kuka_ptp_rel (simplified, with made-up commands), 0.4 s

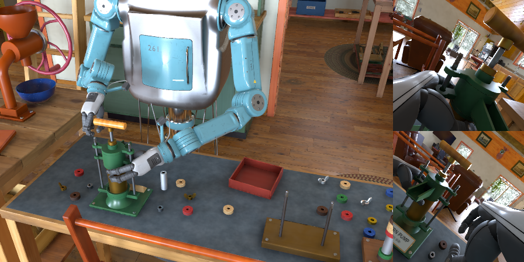R joints 11 23 -33 131 -5 -77 41, 437 -129 163, 26 10 -96, 96 3 26, 13, tips 17 27 106, 17 67 107, 6 43 74. L joints 27 18 -40 82 70 -20 32, 535 -5 133, 6 -94 -35, -100 -6 1, 46, tips 14 -17 125, 23 -78 125, 6 -79 125. Torso joints 347. Base. Camera 1319 493 788, -82 -26 -51, -30 95 0

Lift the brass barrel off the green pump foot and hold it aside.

R: PTP_REL {A1 -0.04, A2 0.02, A3 0.00, A4 -0.01, A5 -0.01, A6 0.05, A7 0.02}
R: GRIP(13.1)
L: PTP_REL {A1 -0.09, A2 -0.05, A3 0.77, A4 1.24, A5 -2.48, A6 -1.12, A7 2.46}
L: GRIP(31.7)
